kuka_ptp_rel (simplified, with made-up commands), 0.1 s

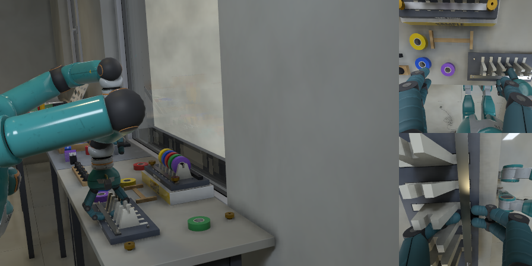R joints 127 47 -96 119 94 -70 -83, 395 -29 20, 0 -1 -100, -100 -1 1, 17, tips 0 -17 130, 12 17 131, -12 17 131. L joints 130 66 -76 109 -71 95 -19, 471 132 193, 0 1 -100, -2 -100 -1, 126, tips 0 75 145, 12 -74 147, -12 -73 147. Torso joints 342. Base. Camera 182 -1313 487, 36 91 -18, 92 -38 -6

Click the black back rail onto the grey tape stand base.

R: PTP_REL {A1 1.01, A2 0.62, A3 1.02, A4 0.20, A5 1.59, A6 -0.98, A7 -0.42}
R: GRIP(17.5)
L: PTP_REL {A1 -0.40, A2 1.33, A3 0.21, A4 0.47, A5 -0.03, A6 0.17, A7 -0.88}
L: GRIP(108.6)
L: SET_thumb({thumb_x 0.0, thumb_y -1.6, thumb_z -1.1})
L: SET_index({index_x 0.0, index_y 3.5, index_z -0.3})
L: SET_middle({middle_x 0.0, middle_y 2.9, middle_z -1.0})
